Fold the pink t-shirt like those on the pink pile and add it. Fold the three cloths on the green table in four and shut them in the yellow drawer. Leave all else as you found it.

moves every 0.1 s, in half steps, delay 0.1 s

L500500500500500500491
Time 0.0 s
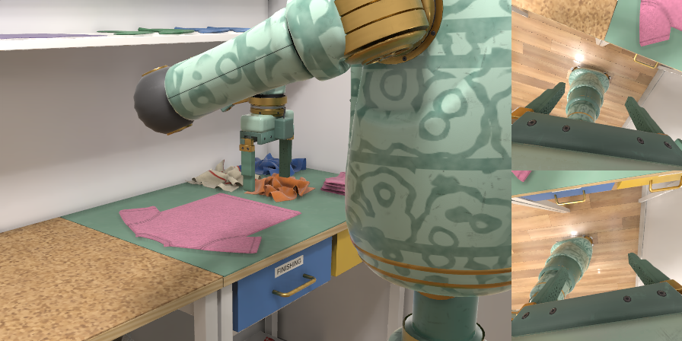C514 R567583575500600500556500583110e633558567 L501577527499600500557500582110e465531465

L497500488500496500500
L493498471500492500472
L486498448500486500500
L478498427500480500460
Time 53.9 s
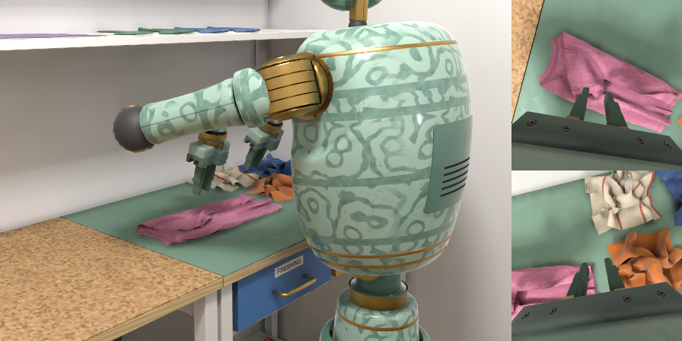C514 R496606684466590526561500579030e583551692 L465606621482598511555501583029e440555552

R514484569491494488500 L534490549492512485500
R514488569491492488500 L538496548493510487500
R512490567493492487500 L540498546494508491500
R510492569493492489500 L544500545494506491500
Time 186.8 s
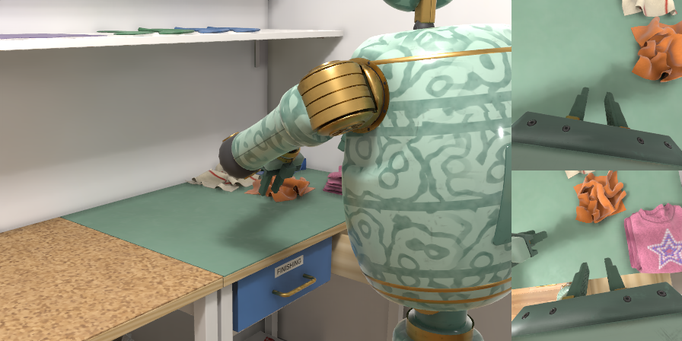C514 R560588658467591527563500578030e641574640 L507614645473587542584500555030e489570558

B525499466
B525499466
B524499468
B522499471
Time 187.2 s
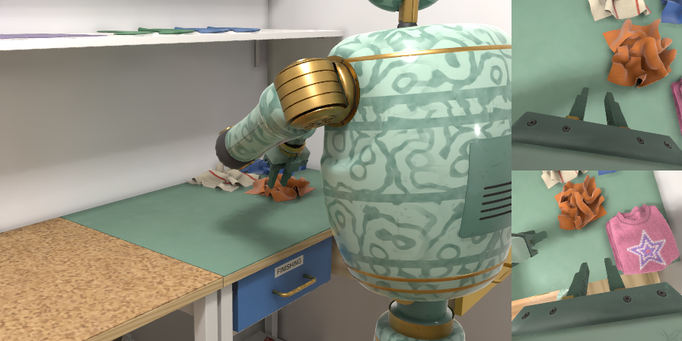C514 R567588668470591530570500571030e646574642 L513614662477587544589500546030e487570576

B520499473
B517500476
B514500481
B511500485
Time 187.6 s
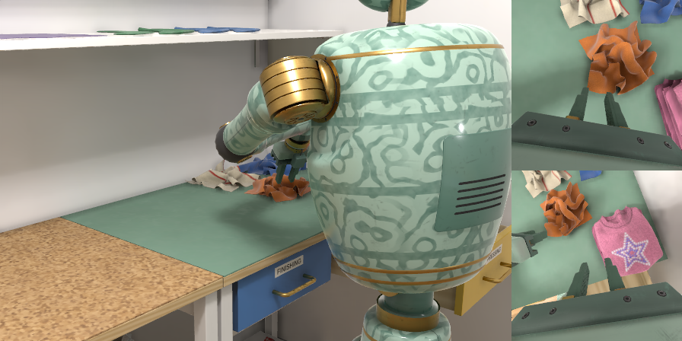C514 R573588675472591532575500566030e650574643 L519614673481587546592500539030e486570589

B508500490
B504500494
hold
hold
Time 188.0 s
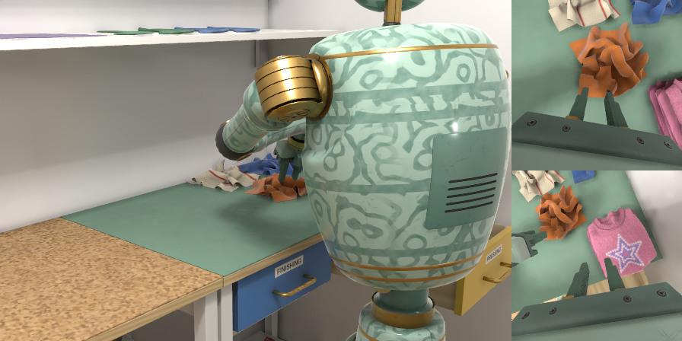C514 R575588677473591532577500564030e651574644 L521614676482587546593500537030e486570593

hold
hold
L498506500
L496514501
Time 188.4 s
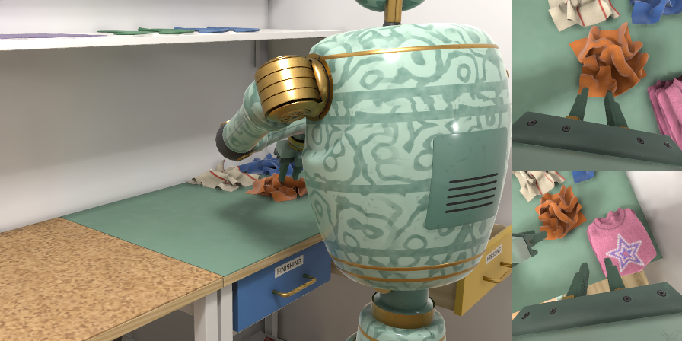C514 R575588677473591532577500564030e651574643 L521614676481587546593500537030e486570593

L492524502
L490532502500498500500
L490534502
L490532502
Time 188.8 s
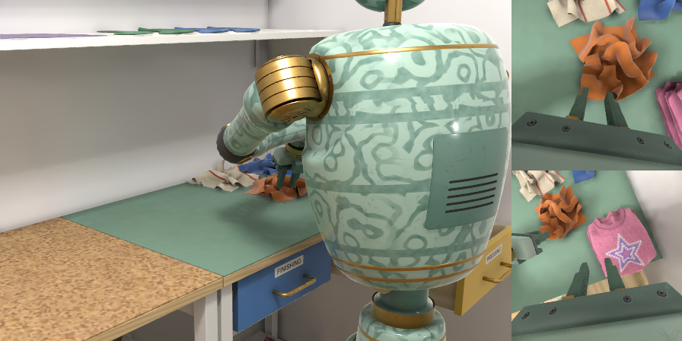C514 R575588677473591532577500564030e651574643 L519621676481587546592500538030e487572592

L490526500
L494518499500498500500
L498508500
L500502500
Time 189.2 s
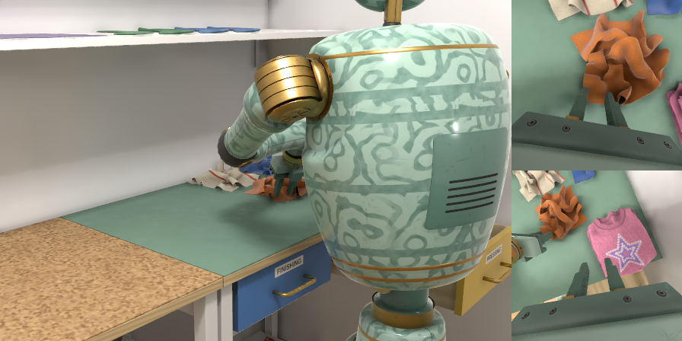C514 R575588677473591532577500564030e651574643 L517625677481587546592500539030e487574591

hold
hold
L500506498
L500514498500502502500
hold
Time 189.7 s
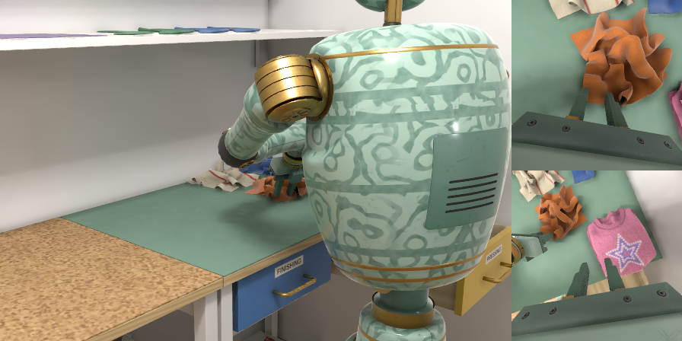C514 R575588677473591532577500564030e651574643 L517627677480587546592500539030e488574591

L500502500500500500500
hold
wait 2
L500502498
L500504498
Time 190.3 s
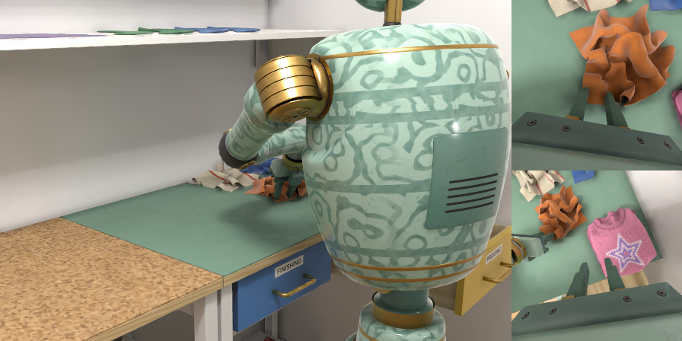C514 R575588677473591532577500564030e651574643 L517628677480587546592500539030e488574591

L500506498
L502506500
L502508500
hold
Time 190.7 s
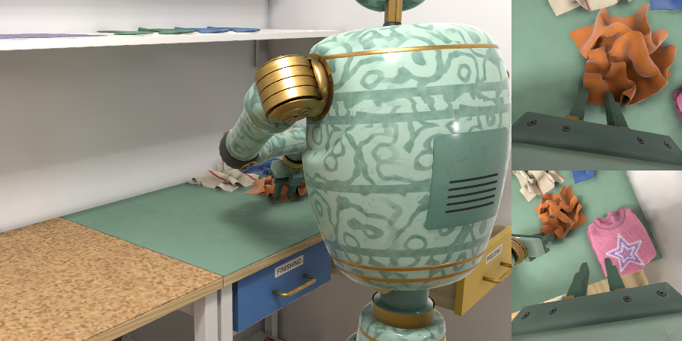C514 R575588677473591533577500564030e651574643 L517628677480586546592501539030e488575591

hold
hold
L500506498
L500506498500500498495
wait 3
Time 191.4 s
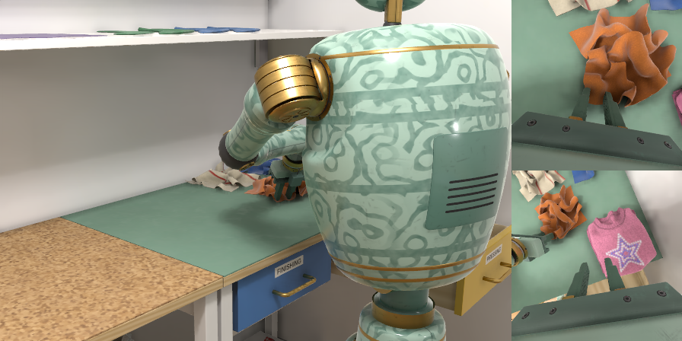C514 R575588677473591533577500564030e651574643 L517628677481586547592500539025e488575591

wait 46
L500506500498500500494
hold
hold
L500506498
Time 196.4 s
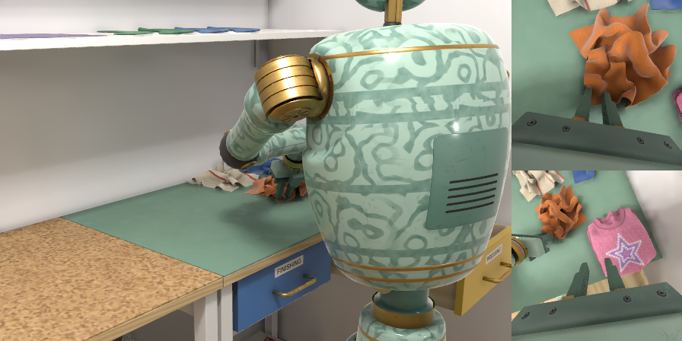C514 R575588677473591533577500564030e651574643 L517628677480586546592501538019e488575591

L500506498500500500495
hold
hold
hold
L500506498500500498495
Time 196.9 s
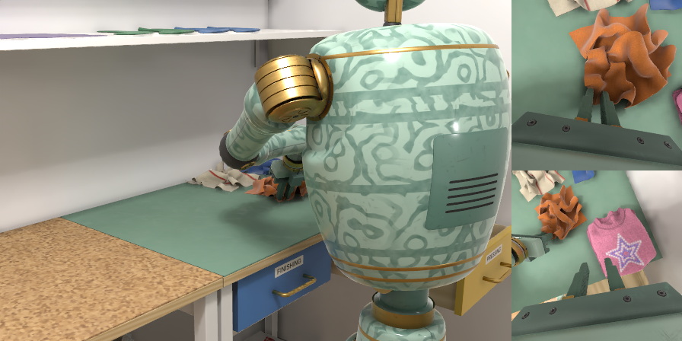C514 R575588677473591533577500564030e651574643 L517628677480586547592501538014e488575591

hold
hold
L500508498
L500508498498500500495
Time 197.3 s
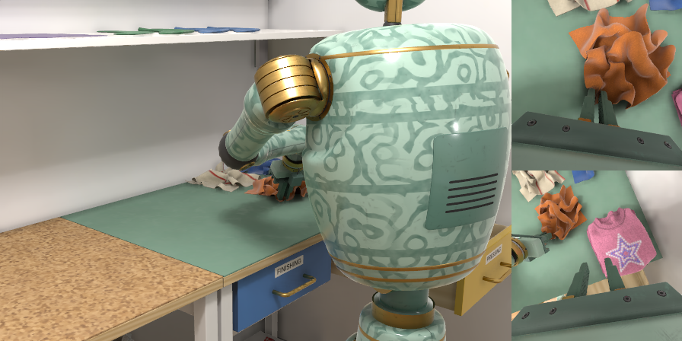C514 R575588677473591533577500564030e651574643 L517628677481586547592500538009e488575591

L500506498
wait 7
L500508498
hold
L500506498
hold
hold
hold
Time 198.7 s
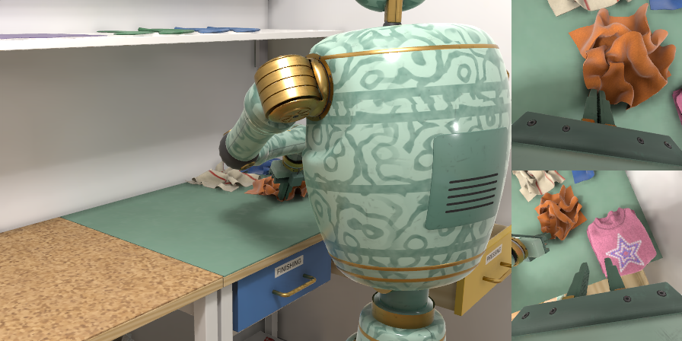C514 R575588677473591533577500564030e651574643 L517628677480586547592500538002e488575591

hold
hold
hold
hold
hold
L500508498
hold
L500506498
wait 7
L500508498
hold
L500506498
hold
hold
hold
hold
hold
hold
L500508498
hold
L500506498
hold
hold
hold
hold
hold
hold
L500508498
hold
L500506498
hold
hold
hold
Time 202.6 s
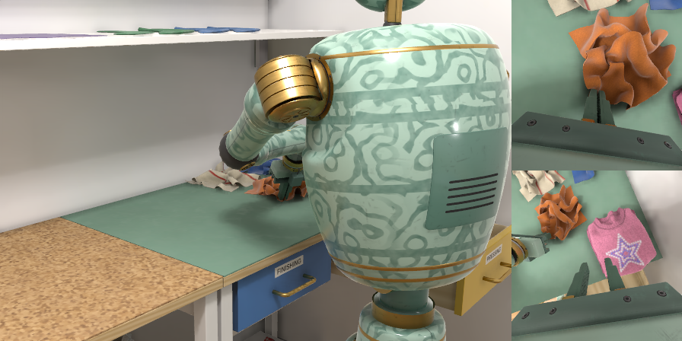C514 R575588677473591533577500564030e651574643 L517628677480586546592500538002e488575591

L495494495
L489488488500498498500
L479482480500496498500
L471480472500496500500
L468486469500494500500
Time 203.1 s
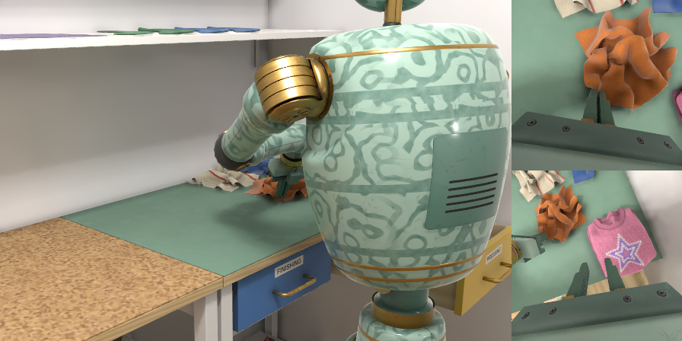C514 R575588677473591532577500564030e651574643 L514625674480587546592500540002e482575588

L465496465498494500500
L463500464498494500500
L463498464500494500500
L463500464500496500500
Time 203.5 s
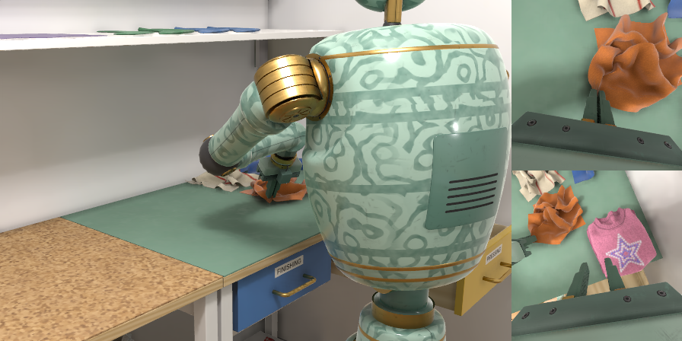C514 R575588677473591532577500564030e651574643 L506624666478587545590500544002e474578582

L463500464500496500500e462500472
L463500466500496500500
L463498464500496500500
L463500464498496500500
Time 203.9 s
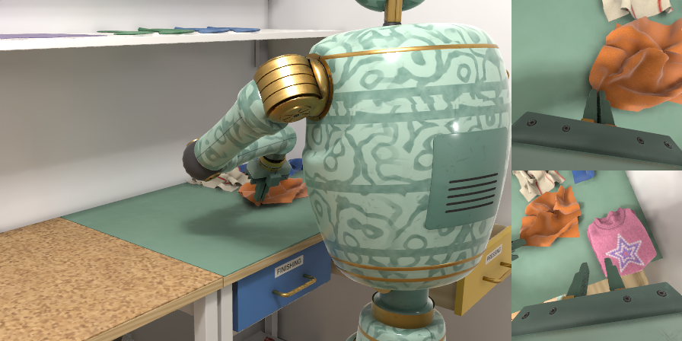C514 R575588677473591532577500564030e651574643 L498624658477587544589500546002e466578575

L463500464498496500500
L463500464500496500500
L464500463500496500500
L464500463500496500500
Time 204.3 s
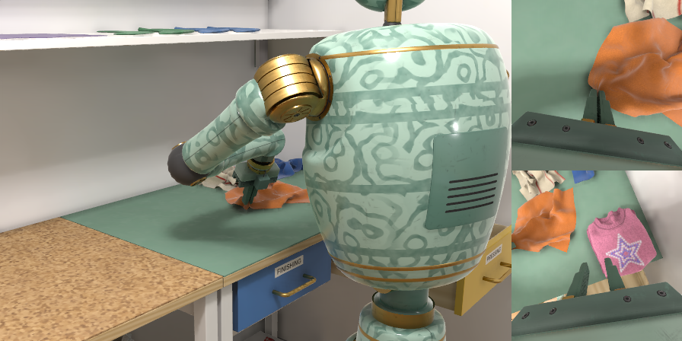C514 R575588677473591532577500564030e651574643 L490624650476587544587500549002e459578567

L465500465500496500500
L471500472500496500500
L478500478
L489500488e490492492
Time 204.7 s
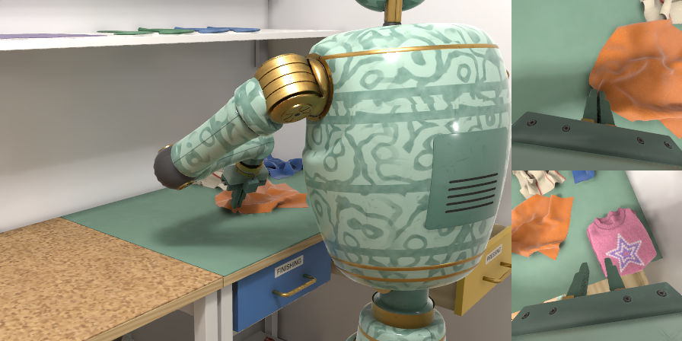C514 R575588677473591532577500564030e651574643 L483624644475587543586499551002e454578560

hold
hold
hold
B498499502
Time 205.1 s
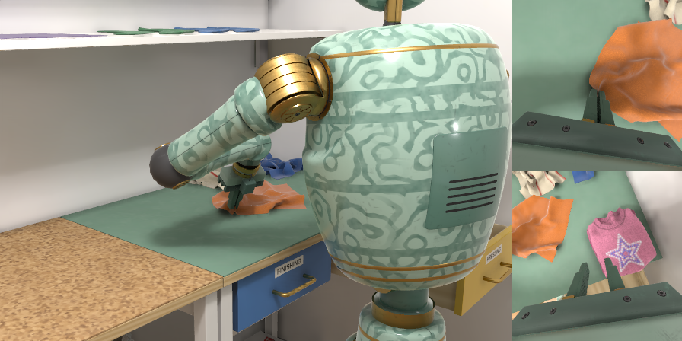C514 R575588677473591532577500564030e651574643 L482624643475587543586500551002e454577560

B490496510
B477491522
B465486533
B457482540
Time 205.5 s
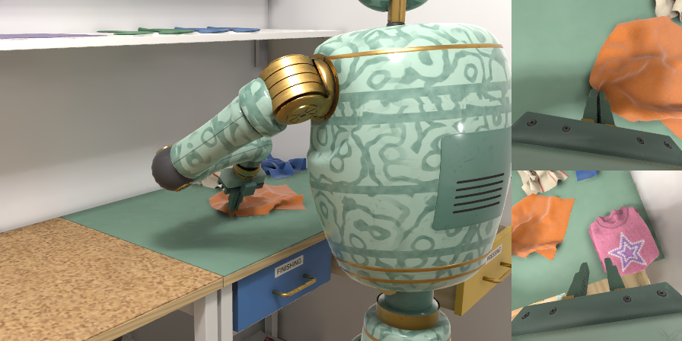C514 R574588673472591531574500568030e652574642 L483625635473587541584500555002e460577547

B456481541
B461483537
B471487528
B485494515
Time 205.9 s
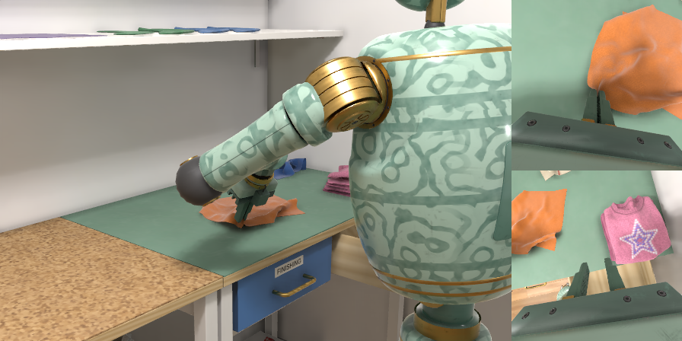C514 R575588660468591528565500576030e655574639 L488624611468587538577500564002e475577523

hold
hold
hold
hold
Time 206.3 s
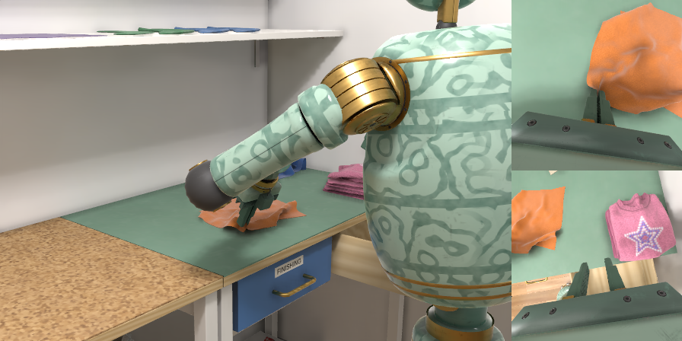C514 R574588659468591527564500577030e655574639 L488625608468587538576500566002e476577522

hold
hold
hold
hold
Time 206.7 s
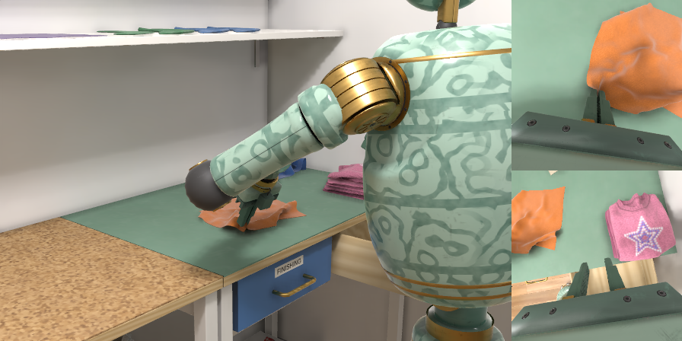C514 R574588659468591527564500577030e655574639 L489624608468587538576500566002e476577522

hold
hold
R488502495500502500500
R475506490500504500500
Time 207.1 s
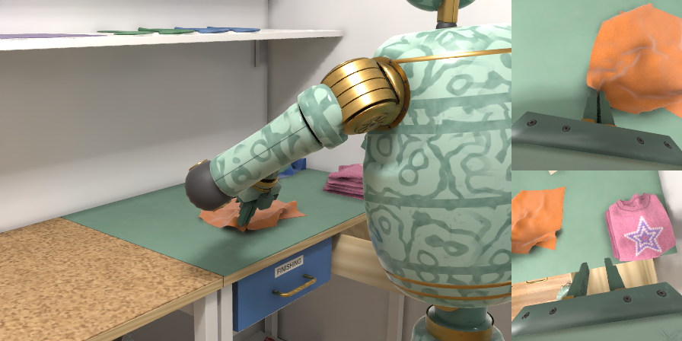C514 R573588658468591527565500576030e654574639 L489624608468587538576500565002e476577522

R459510485502506501500
R446512480502506501500
R443514479502508501500e440520500
R443516479502508501500e439522494
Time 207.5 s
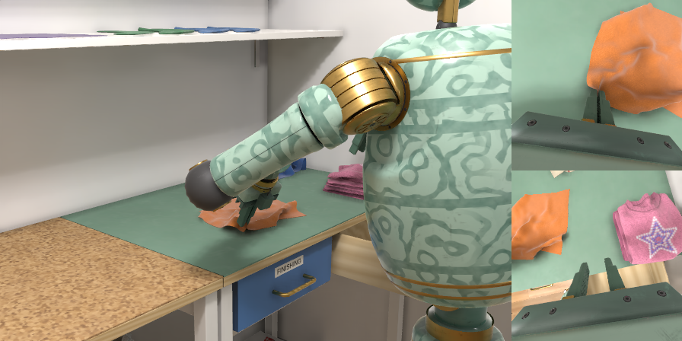C514 R564590655469590530568499574030e647576640 L489624608468587538576500566002e476577522

R443518479502508501500e440522492
R445518478501508504500
R445520478501510504500
R445520478502510501500
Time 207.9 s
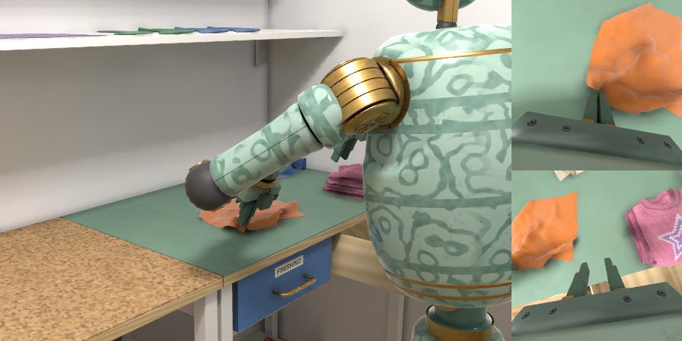C514 R551595650469589533573500568030e631581638 L489624608468587538576500565002e476577522

R447522478502510501500
R448526480503510503500
R450528481503510503500
R452530481503512503500
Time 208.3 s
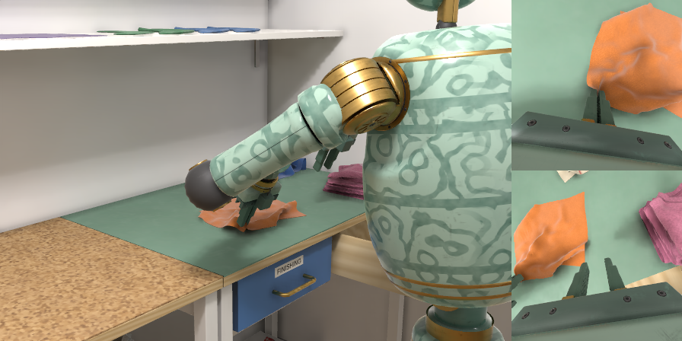C514 R539601646471588537579500562030e619584634 L489624608468587538576500566002e476577522

R455534482503512503500
R457540482503514503500
R461544485502514501500
R468548487502512501500
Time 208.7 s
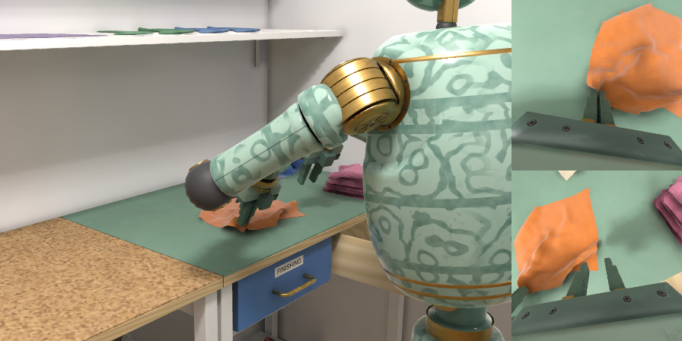C514 R529610643474587542585500553030e610588628 L489624608468587538576500566002e476577522

R475554490502512501500
R481554490500512502500
R488546493500508500500
R495534497500504500500
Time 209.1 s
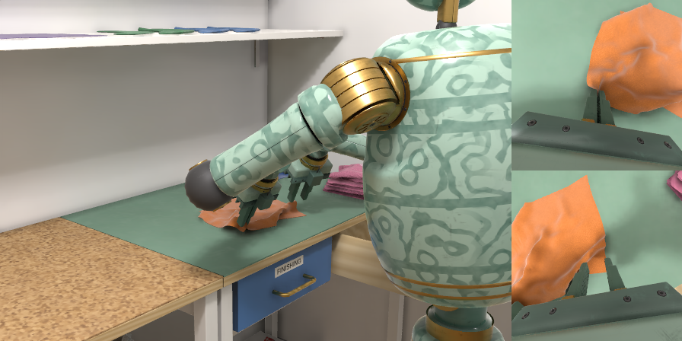C514 R524621641477587544589499546030e607590624 L489624608468587538576500565002e476577522

R500518500
hold
hold
R500498498500502500500
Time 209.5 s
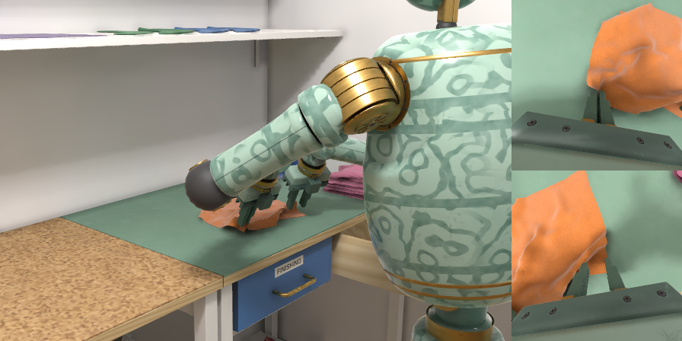C514 R524623641477587545589500545030e607590623 L489624608468587538576500565002e476577522

hold
R500500500500500500500
hold
R502498500
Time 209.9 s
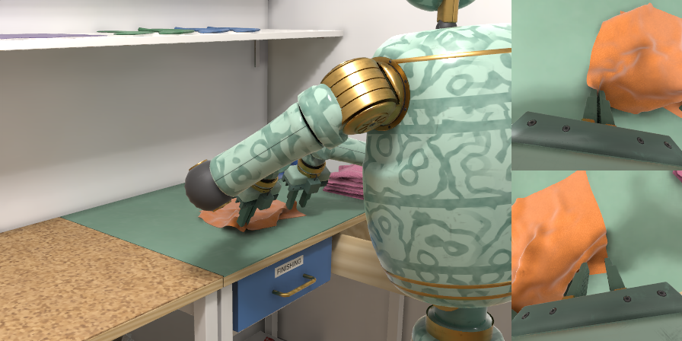C514 R524624641478587545589500545030e607590623 L489624608468587538576500565002e476577522

hold
hold
R499506496
R498514492
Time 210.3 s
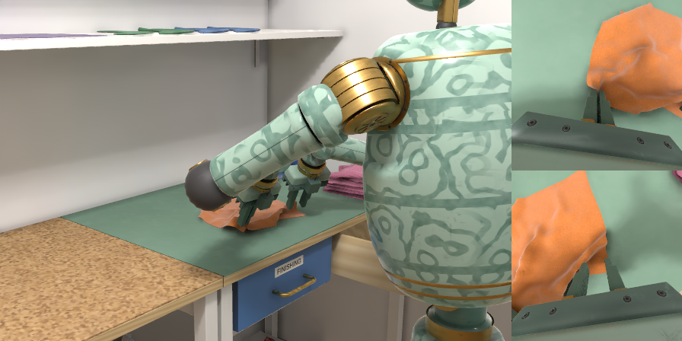C514 R524624641478587545589500545030e607591623 L489624608468587538576500565002e476577522

R500518492
R501516496
R500510500
R500502500
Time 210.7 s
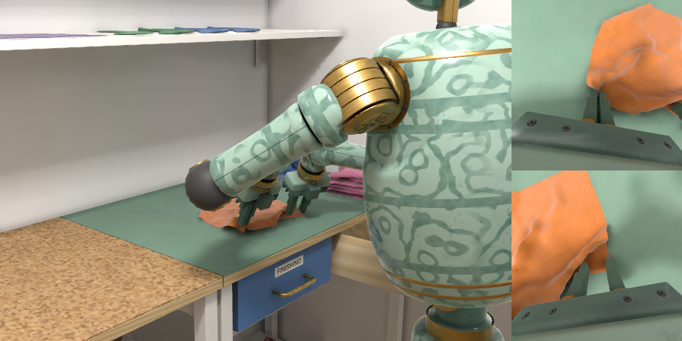C514 R524628640478587545589500545030e607591622 L489624608468587538576500565002e476577522

hold
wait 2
R500500500
R500502500
R500504500
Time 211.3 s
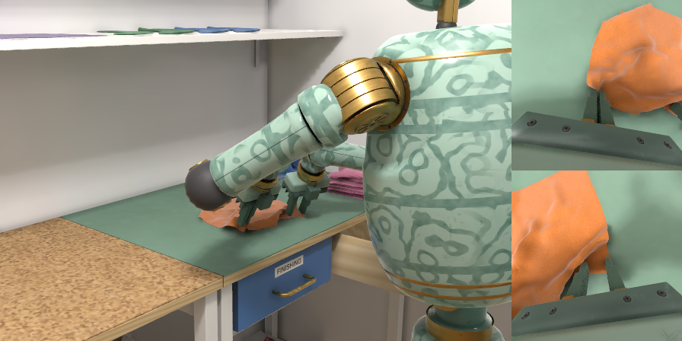C514 R524628640478587545589500545030e607591622 L489624608468587538576500565002e476577522

R502504500
R501504498
R501504498
hold
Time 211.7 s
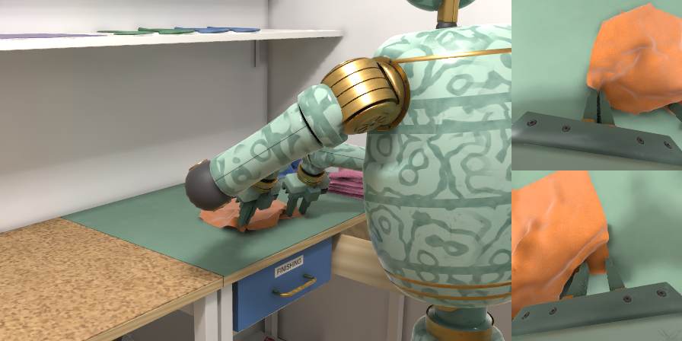C514 R524628640477586545589500545030e607592622 L489624608468587538576500565002e476577522

hold
hold
R502506500
R502506500500500500495
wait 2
R502504500
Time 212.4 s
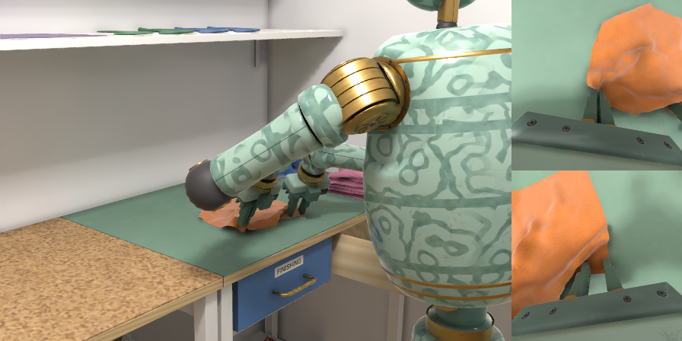C514 R524628640477586545589500545025e608592622 L489624608468587538576500565002e476577522

R502504500498500499495
R500506500
hold
R502504500500500500500
hold
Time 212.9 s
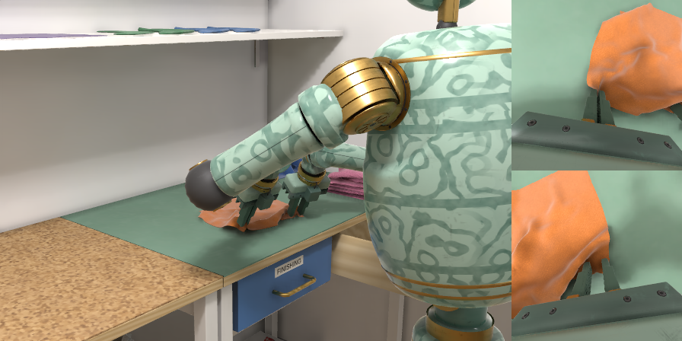C514 R524628640477587545589500545020e607592622 L489624608468587538576500565002e476577522

hold
hold
R500506500
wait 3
R502504500
hold
hold
R502506500
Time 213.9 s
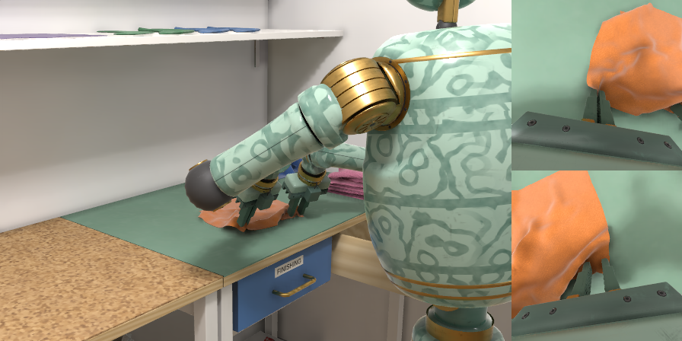C514 R524628640477586545589501545020e608592622 L489624608468587538576500565002e476577522

hold
hold
hold
hold
hold
hold
R502504500
hold
hold
R502506500
hold
hold
hold
hold
hold
hold
hold
R502504500
hold
hold
R502506500
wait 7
R502504500
hold
R500506500
hold
hold
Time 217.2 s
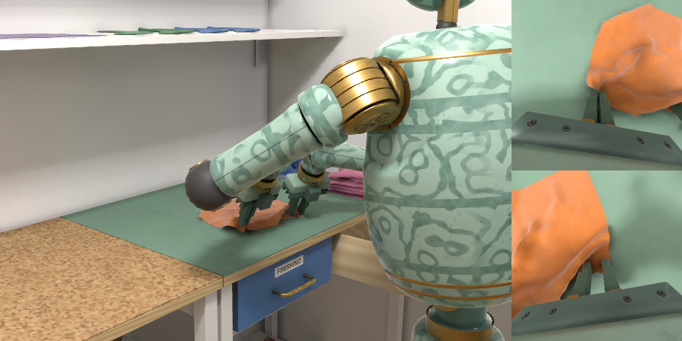C514 R524628640477586545589501545020e608592622 L489624608468587538576500565002e476577522

R502504500
hold
R502506500500500498495
hold
R500506500500500500497
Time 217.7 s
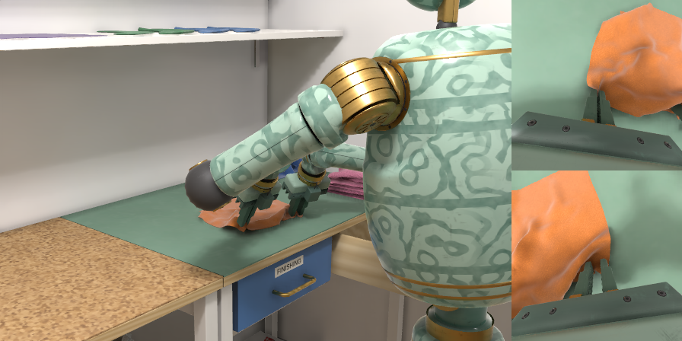C514 R524628640477586545589500545015e607592622 L489624608468587538576500565002e476577522

hold
R502504500
hold
R502506500500500498497
hold
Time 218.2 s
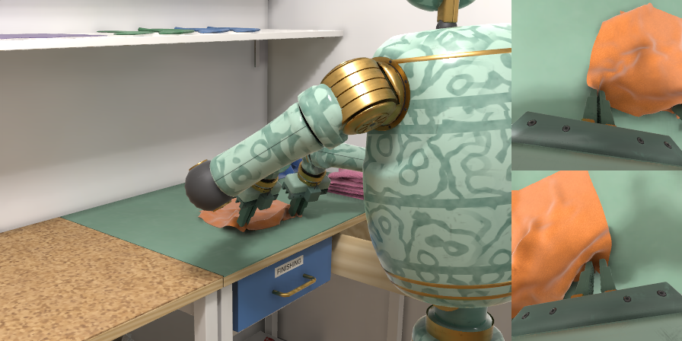C514 R524628640477586545589500545012e608592622 L489624608468587538576500565002e476577522

hold
hold
R502506500498500500495
hold
